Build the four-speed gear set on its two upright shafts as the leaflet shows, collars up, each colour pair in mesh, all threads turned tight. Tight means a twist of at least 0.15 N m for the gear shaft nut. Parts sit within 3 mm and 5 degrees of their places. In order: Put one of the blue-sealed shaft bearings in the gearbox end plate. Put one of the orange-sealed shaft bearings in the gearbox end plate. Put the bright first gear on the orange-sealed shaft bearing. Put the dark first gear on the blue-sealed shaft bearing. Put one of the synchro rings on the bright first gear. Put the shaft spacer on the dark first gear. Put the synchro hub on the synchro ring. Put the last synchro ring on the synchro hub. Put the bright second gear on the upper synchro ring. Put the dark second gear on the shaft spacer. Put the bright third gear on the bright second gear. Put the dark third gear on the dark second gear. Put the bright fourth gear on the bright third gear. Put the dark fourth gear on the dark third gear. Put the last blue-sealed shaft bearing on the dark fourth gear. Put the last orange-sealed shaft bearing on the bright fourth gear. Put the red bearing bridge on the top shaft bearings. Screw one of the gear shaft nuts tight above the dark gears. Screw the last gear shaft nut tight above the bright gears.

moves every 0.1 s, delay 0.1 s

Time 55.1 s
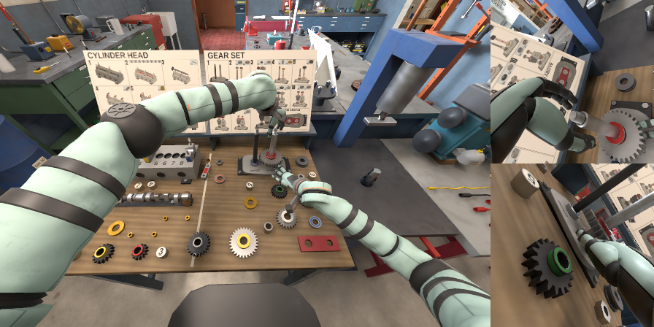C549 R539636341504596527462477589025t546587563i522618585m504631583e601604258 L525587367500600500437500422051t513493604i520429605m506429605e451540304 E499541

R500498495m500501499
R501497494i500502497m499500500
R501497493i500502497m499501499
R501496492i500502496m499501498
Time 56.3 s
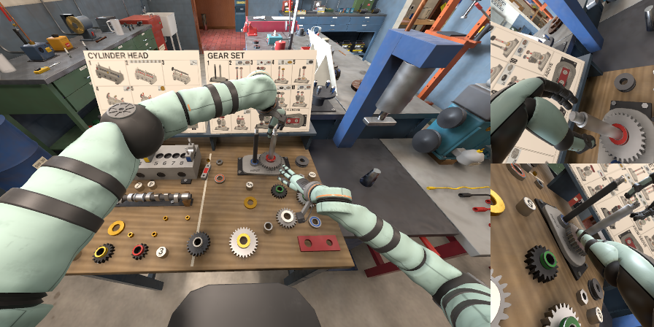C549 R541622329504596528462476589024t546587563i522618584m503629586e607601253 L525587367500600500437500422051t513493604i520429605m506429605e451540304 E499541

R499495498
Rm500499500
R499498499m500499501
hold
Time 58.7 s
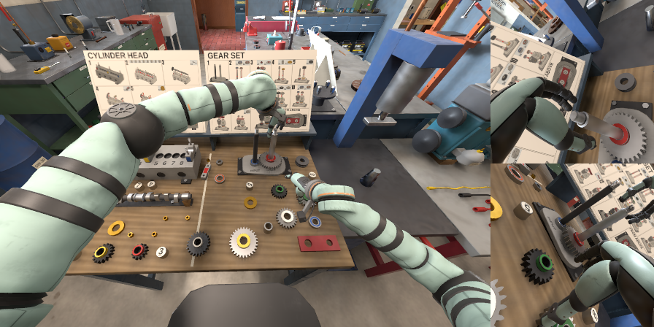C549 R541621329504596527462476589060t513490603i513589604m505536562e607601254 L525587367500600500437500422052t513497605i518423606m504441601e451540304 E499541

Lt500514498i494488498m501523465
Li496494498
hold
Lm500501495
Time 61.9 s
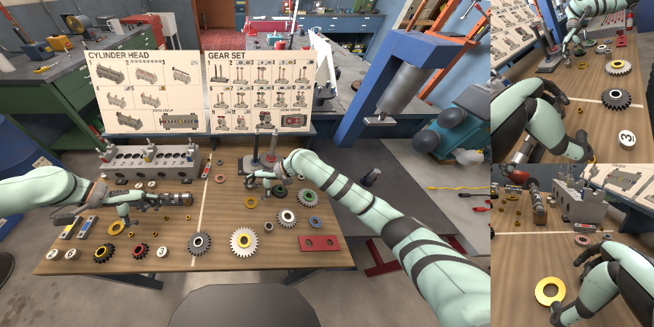C548 R507624327466584457422501563040t513503598i513576599m505537562e592595280 L427611294534587464426501433028t513489591i513432591m505463563e365537240 E499541

L473525479497502498500
L479519483498501498500
L485514487498501499500e498508494
L491508492e498509494
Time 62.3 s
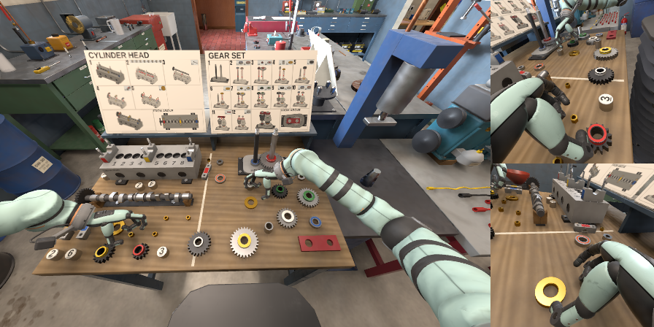C548 R507624327466584457422501563040t513503598i513576599m505537562e592595280 L418621286536584460425501434028t513489591i513432591m505463563e364539237 E499541

L497502496
hold
L501498499500500500500
hold
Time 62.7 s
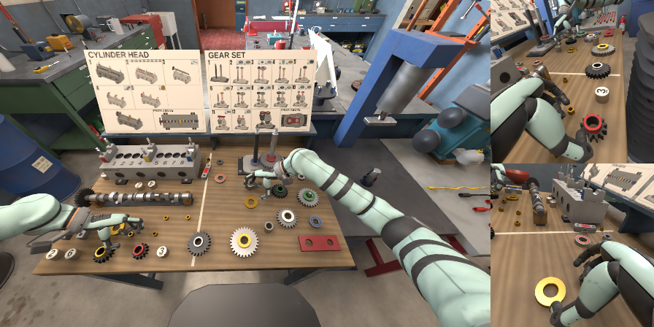C549 R507624327466584457422501563040t513503598i513576599m505537562e592595280 L417622285536584459425500434028t513489591i513432591m505463563e364540236 E499541

hold
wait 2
R502499499 L503499500
R503499499 L504499500
hold
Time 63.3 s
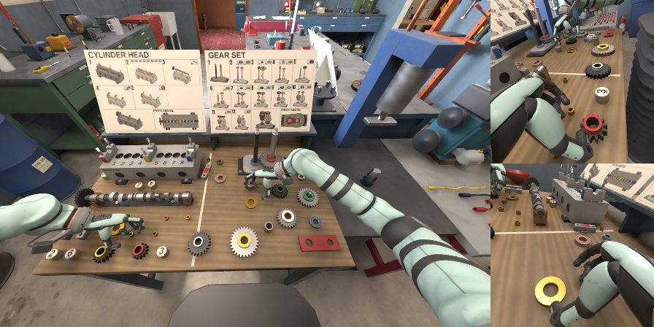C549 R508624327466584457422501563040t513503598i513576599m505537562e592595279 L417622285536584459425500434028t513489591i513432591m505463563e364540236 E499541

hold
hold
L503504495
L506510492
L506511492499500500500
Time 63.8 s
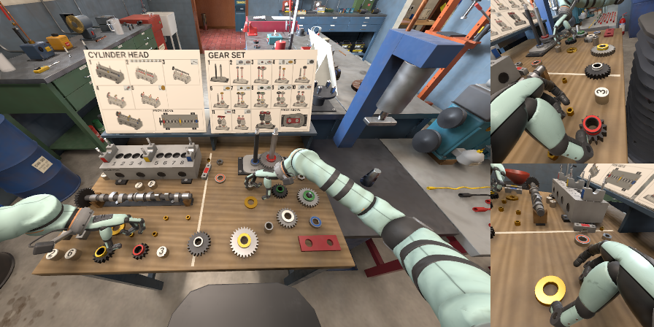C549 R508624327466584457422501563040t513503598i513576599m505537562e592595279 L418623284536584459424500434028t513489591i513432591m505463563e364542236 E499541

L506510492
L505508493
L504507494
L504507495
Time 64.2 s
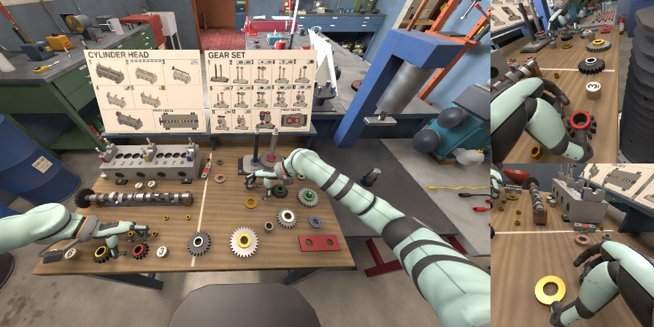C549 R508624327466584457422501563040t513503598i513576599m505537562e592595279 L420628281536584458425500434028t513489591i513432591m505463563e364545236 E499541

L504506496
L503502497
hold
hold
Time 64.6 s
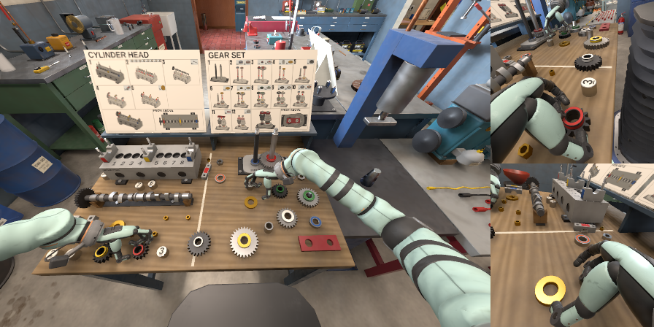C549 R508624327466584457422501563040t513503598i513576599m505537562e592595279 L421631280536584458424500434028t513489591i513432591m505463563e364546236 E499541

Lt500498499i500503500
Lt500494499i500505500
L501499500
Li501505500
Lt501499500i501505500
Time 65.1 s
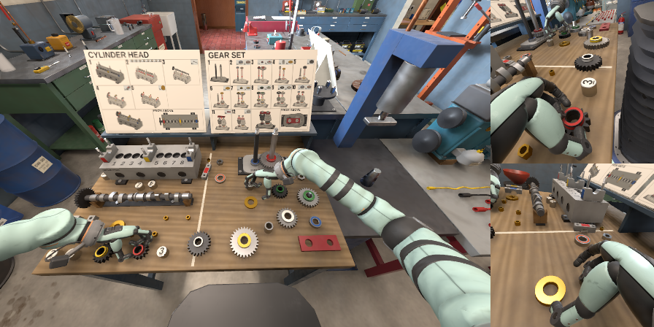C549 R508624327466584457422501563040t513503598i513576599m505537562e592595279 L421631280536584458424500434020t513483590i514437591m505464562e364546236 E499541

Lt501499500i501505500
Lt500504500i500505500
Li500505500
Li500502500
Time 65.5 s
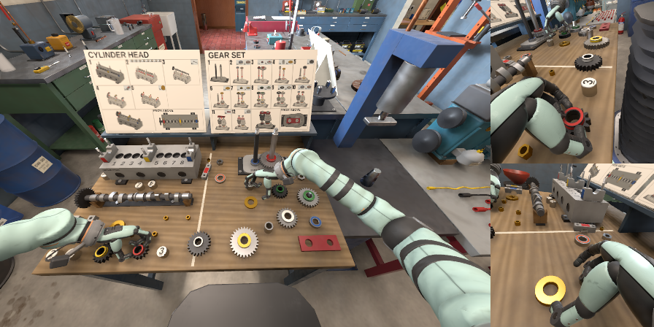C549 R508624327466584457422501563040t513503598i513576599m505537562e592595279 L421631280536584458424500434019t514485590i514443591m505463562e364546236 E499541

Lt500496500i500501499m500500499
Lt501491499i501504498m500500498
Lt501487497i502509496m500500497
Lt501488497i502510496m500500497
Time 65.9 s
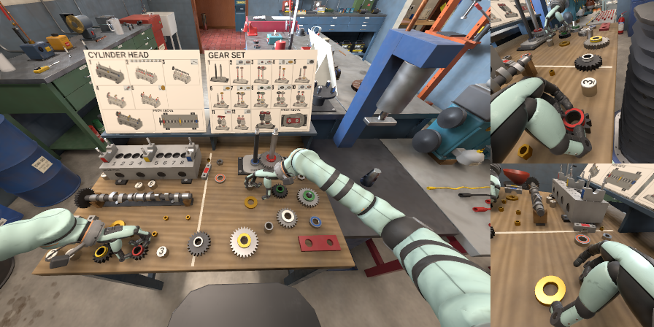C549 R508624327466584457422501563040t513503598i513576599m505537562e592595279 L421631280536584458424500434014t514481590i515445591m505463561e364546236 E499541

Lt501488497i502511496m500500497
Li502512495m500500497
Lt501488496
Lm500500497
hold
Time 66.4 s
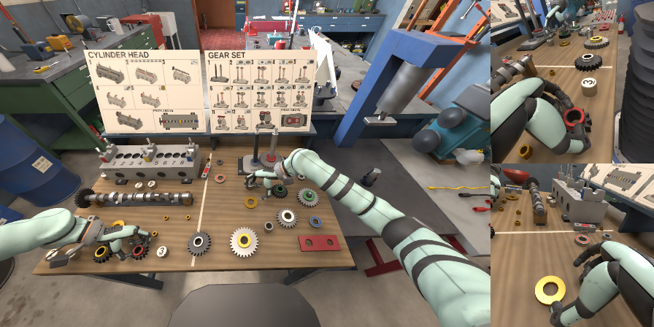C549 R508624327466584457422501563040t513503598i513576599m505537562e592595279 L421631280536584458424500434013t514480591i516444592m505463556e364546236 E499541

hold
Li501513494m500500498
hold
hold
Lm500499499
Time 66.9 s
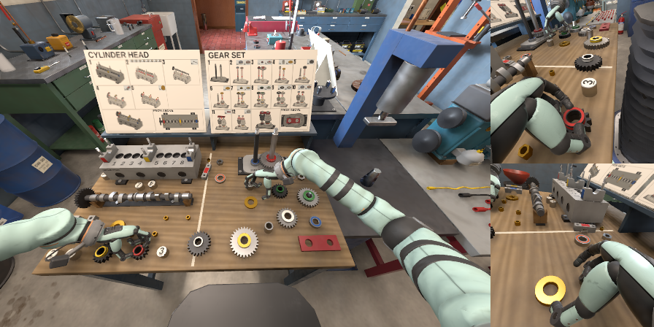C549 R508624327466584457422501563040t513503598i513576599m505537562e592595279 L421631280536584458424500435013t514480591i515444591m505463554e364546236 E499541

hold
hold
L500498499
L500497499
L501496499
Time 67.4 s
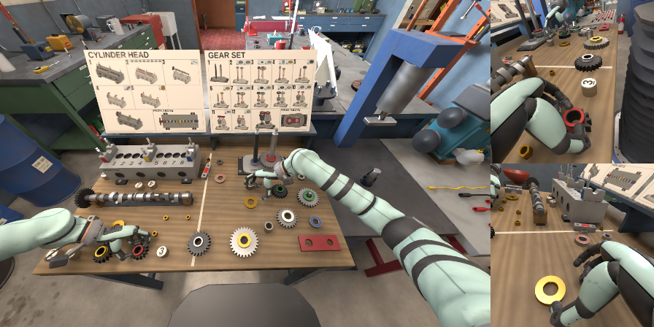C549 R508624327466584457422501563040t513503598i513576599m505537562e592595279 L421630280536584458424500434014t514480591i514444592m505462553e364546236 E499541

L501493499
L502486500
L504480502
L510477507500497500500
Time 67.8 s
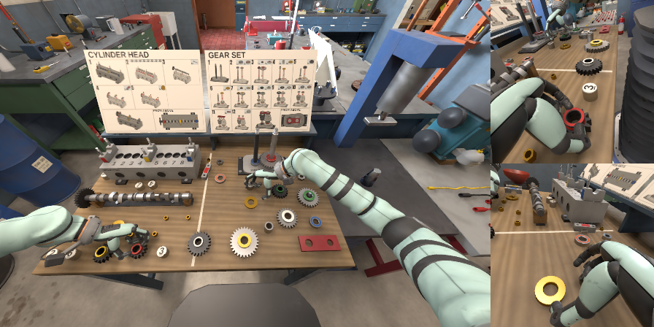C549 R508624327466584457422501563040t513503598i513576599m505537562e592595279 L422626281536584459424500434014t514480591i514444592m505462553e364542236 E499541

L516477513500494500500
L524477521500492500500
L530477528500489500500
L533477530501488500500
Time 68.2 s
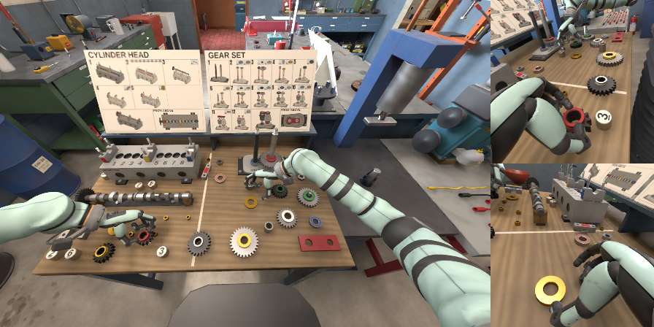C549 R508624327466584457422501563040t513503598i513576599m505537562e592595279 L432616290540584463433499426014t514480591i514444592m505462553e364541239 E499541

L534476530501488500500
L534476531500488499500
L534476531501488499500e507502529
L534475531501488500500e509499532
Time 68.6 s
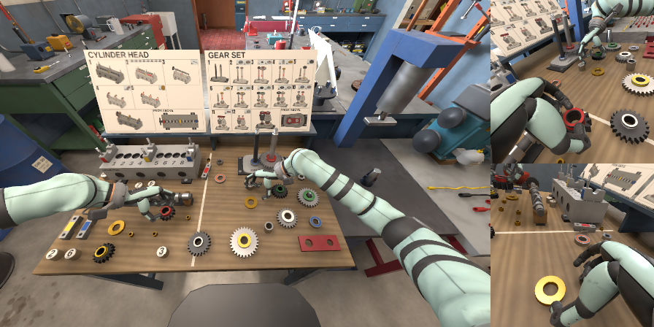C549 R508624327466584457422501563040t513503598i513576599m505537562e592595279 L446607305546584471447500415014t514480591i514444592m505462553e366543249 E499541

L534475530501488500500
L534475530501488500500
L534474531501488500500
L534475531501488500500
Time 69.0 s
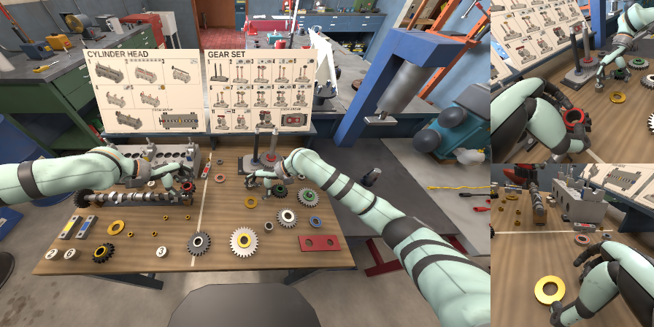C549 R508624326466584457422501563040t513503598i513576599m505537562e592595279 L461596318550584479463500407014t514480591i514444592m505462553e372543263 E499541

L533475531501488500500
L533475530500488500500
L534475531500488500500
L534477532501488500500
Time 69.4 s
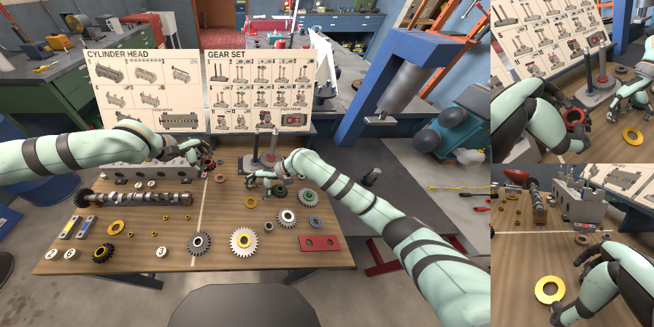C549 R508624326466584457422501563040t513503598i513576599m505537562e592595279 L476586333553584488480499402014t514480591i514444592m505462553e382544279 E499541

L535479532501488500500
L536482532501487501500
L536485533501487501500
L537490533501488500500
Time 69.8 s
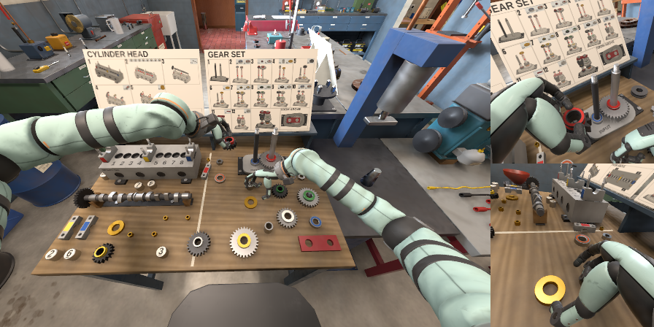C549 R507624326466584457422501563040t513503598i513576599m505537562e592595279 L491578348554584498498499400014t514480591i514444592m505462553e399543293 E499541

L537494533501488500500t499488495
L533496531501488500500
L529498527501490500500
L523499520501492500500
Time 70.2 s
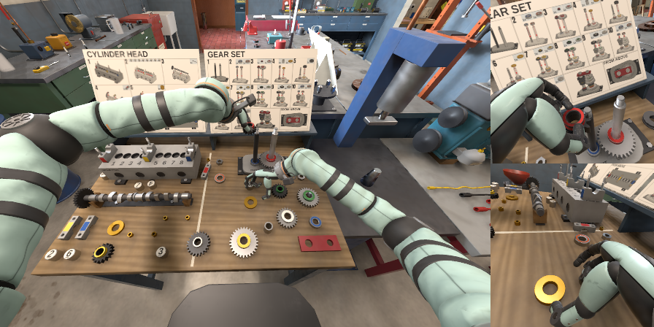C549 R507624326466584457422501563040t513503598i513576599m505537562e592595279 L506577362554584507514499401014t513480591i514444592m505462553e418543302 E499541

L516499514501494501500
L507499507
L501499502501499500500
hold
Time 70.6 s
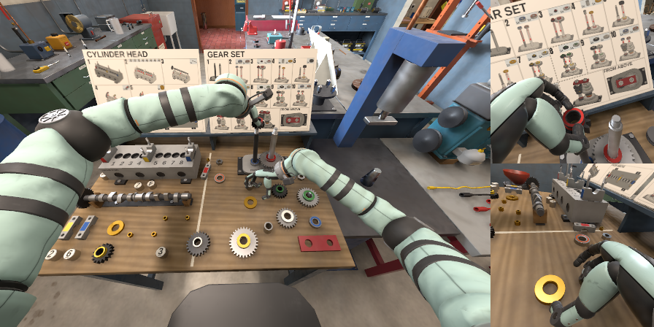C549 R507624326466584457422500563040t513503598i513576599m505537562e592595279 L510577366553584510519500402014t513480591i514444592m505462553e425543304 E499541

hold
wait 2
L499498498
L498498498
hold
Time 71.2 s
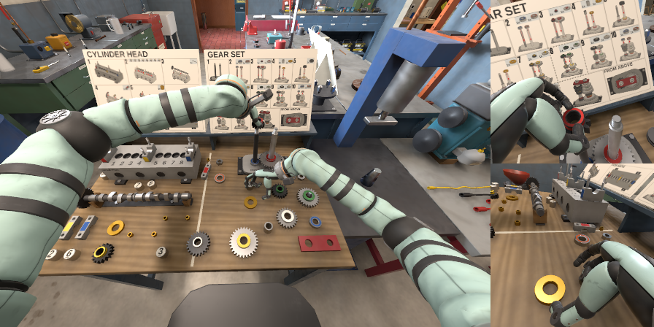C549 R507624326466584457422500563040t513503598i513576599m505537562e592595279 L510577366553584510519500402014t513480591i514444592m505462553e425543304 E499541

hold
hold
R497504495 L499504499
R494510492501500500500 L498510500
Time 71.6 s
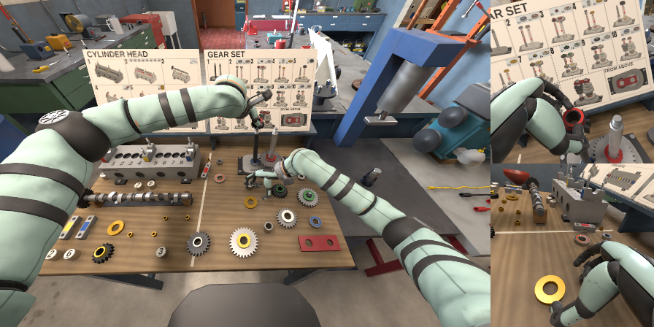C549 R507625325466584457422501563040t513503598i513576599m505537562e592596278 L510578366553584510519500402014t513480591i514444592m505462553e425544304 E499541

R494512491 L498511499
R494511492 L499511499
R495508493 L500510499
R496507494 L499510499
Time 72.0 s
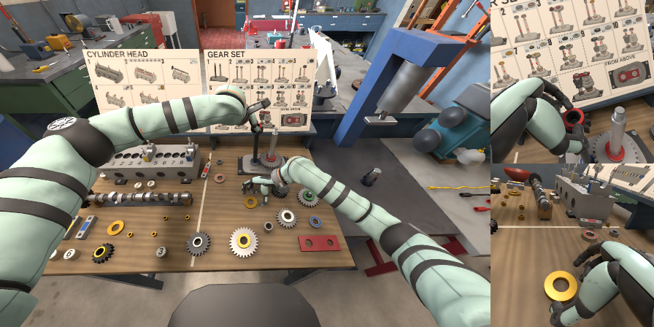C549 R505630322466584458422500563040t513503598i513576599m505537562e590599276 L510584367553584510519500402014t513480591i514444592m505462553e425547304 E499541

R496507495 L499511498
R497506496 L499512498
R498503497 L499519499
L499528499e503515499
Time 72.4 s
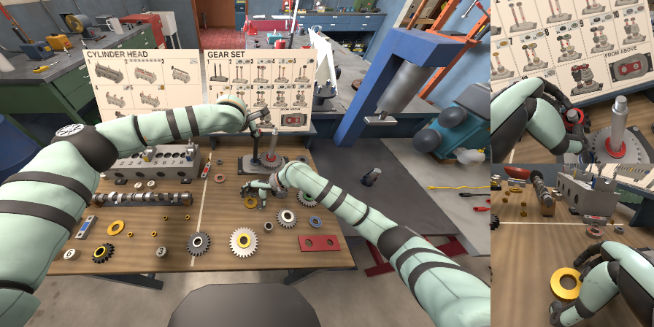C549 R503633321466584458422500563040t514503597i513576598m505537562e590600275 L510591367553584510519500402014t512480591i514444592m505462553e425552304 E499541

Rt499500500i499500500 L499533499e504518498
L499536499e505521497
L499537499t502489495e506523497
Rt498500500i499499500 L499535499e506522497
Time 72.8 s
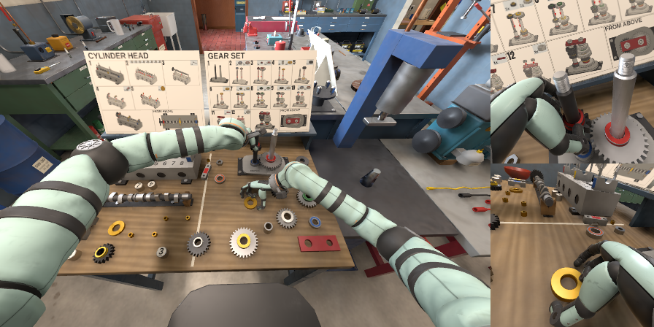C548 R503634322466584458422500563040t513503597i513576598m505537562e589601275 L510608367553584510519500402014t512480591i514444592m505462553e426561303 E499541

L499529499
L499521499
L499511499
Rt498500501 L500502499
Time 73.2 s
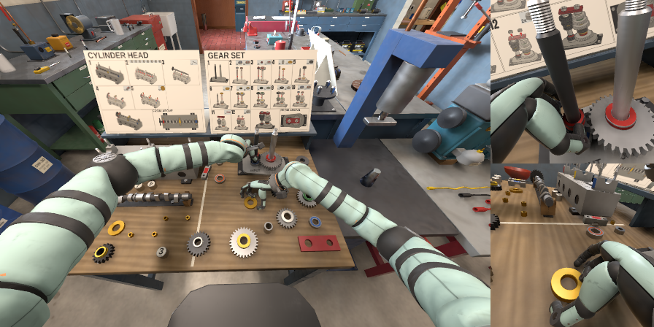C549 R503633321466584458422500563041t513503597i513576598m505537562e589600275 L510618367553584510519500402014t513480591i514444592m505462553e428567301 E499541

hold
hold
L499498499500501500500
Rt497500500 L499498500500508500500
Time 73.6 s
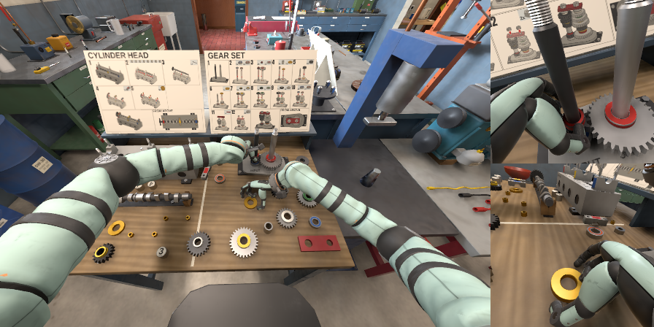C549 R503633322466584458422500563040t513503598i512575598m505537562e589600275 L510618367553584510518500402014t513480591i514444592m505462553e428567301 E499541

L500499500500514500500
L499500499500515500500
L499500500500512500500
L500501500500507500500
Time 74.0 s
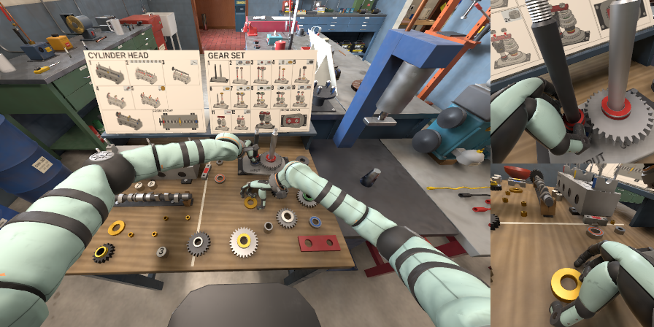C549 R503633322466584458422500563040t513503598i512575598m505537562e589600275 L510619367554584499498500400014t513480591i514444592m505462553e427565302 E499541

L499503499
Ri501500500 L499504499
L500504499
Rt497500500 L500503499
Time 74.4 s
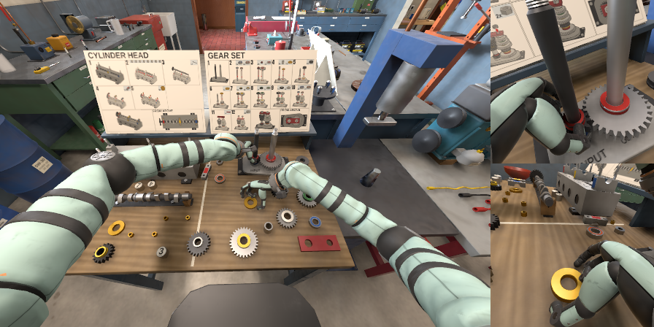C549 R503633322466584458422500563040t513503598i513575598m505537562e589600275 L510621367554584498496500400014t514480591i514444592m505462553e427566302 E499541

L499503499
hold
Rt496500500 L500499499
hold
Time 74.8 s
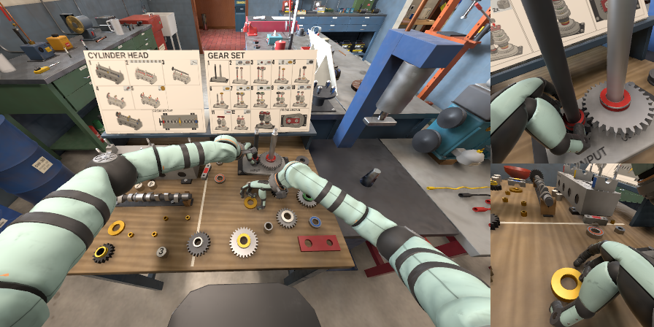C549 R503633322466584458422500563040t513503597i513576598m505537562e589600275 L510623367554584498496500400014t514480591i514444592m505462553e427567301 E499541

Ri499500500
Rt498502497i499497497 Lt500491497i502510495
R499502498t500508493i500492493 Lt500497499i501504499
R499503498t501512494i501488494 Lt500501500i500499500
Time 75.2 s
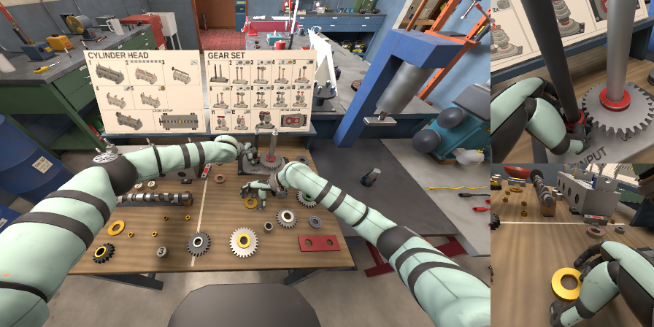C549 R503634321466584458422500563036t513506594i513572595m505537562e589601275 L510623367554584498496500400014t513480591i515444592m505462553e427567301 E499541

R499502498t500504500i500499500 Lt500502500
R499501498t500503500i500498499m500500499 Lt500502500i500498500
Rt499505500i500495499m500500497 Lt500503500i500497500
Rt500506499i501493497 Lt499506500i499493499m500500501
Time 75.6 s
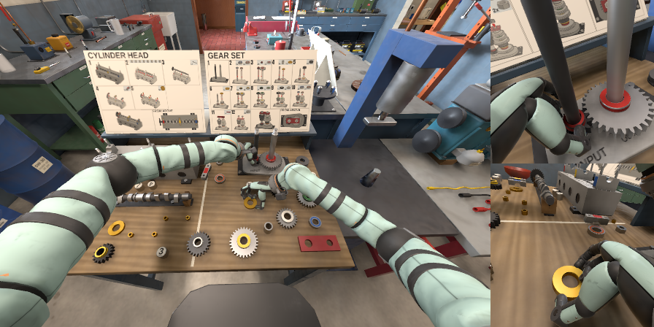C549 R503635321466584458422500563029t514511592i513568592m505537561e589601275 L510623367554584498496500400018t513483592i514442592m505462553e427567301 E499541

Rm500500497 Lt498507499i499491499m500501505
Rt499507498i501493498m500500497 Lt500504499m500500505
Li499497500m500500505
Rt499509498i501492498m500500497 Lm500500505
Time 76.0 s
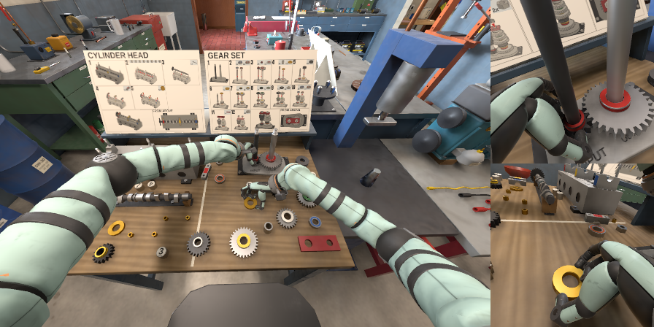C549 R503635321466584458422500563028t514511591i513566591m505537557e589601274 L510623367554584498496500400028t513489591i513433591m505463558e427567301 E499541

hold
hold
R500489499m500500498 L493488499m500500501e493491501
R500479500 L485478499m500500501e485484501
